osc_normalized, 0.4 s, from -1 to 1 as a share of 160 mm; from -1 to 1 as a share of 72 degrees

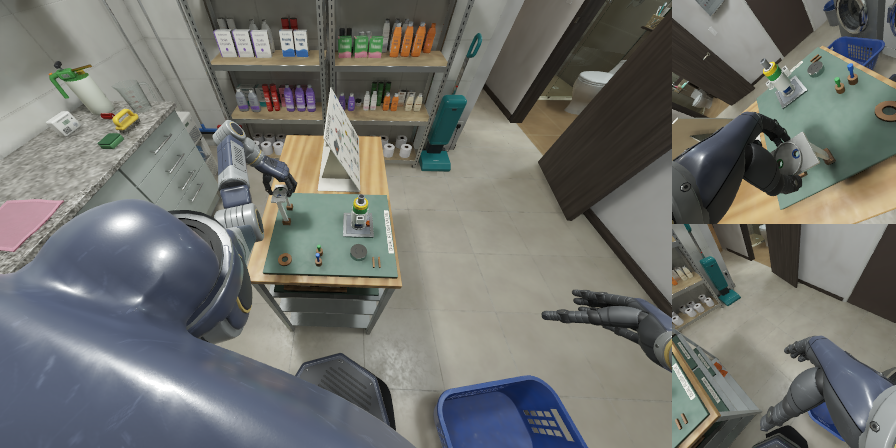R 436 -262 300, 17 57 -80, 79 -57 -23, 96, tips 15 -12 123, 21 106 124, 4 106 125, -13 107 122, -28 104 102. L 481 503 153, -1 0 -100, -50 86 1, 51, tips 15 -8 125, 24 -73 126, 6 -75 126, -10 -40 66, -22 -39 59. Head 32 53. Camera 102 34 728, 50 32 -80, 53 -85 -1

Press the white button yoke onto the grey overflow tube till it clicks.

[0.000, 0.000, 0.000, 0.000, 0.000, 0.000, -1.00, 0.000, 0.000, 0.000, 0.000, 0.000, 0.000, 0.000, 0.000, 0.000, 0.000, 0.000, 0.000, 0.000, 0.000, 0.000, 0.000, 0.000, 0.000, 0.000, 0.000, 0.000, 0.34, 0.012, -0.233, -0.050, -0.010, 0.088, -0.025, -0.006, 0.110, -0.038, 0.000, 0.000, -0.018, 0.005, 0.000, -0.019, 0.000, 0.000]
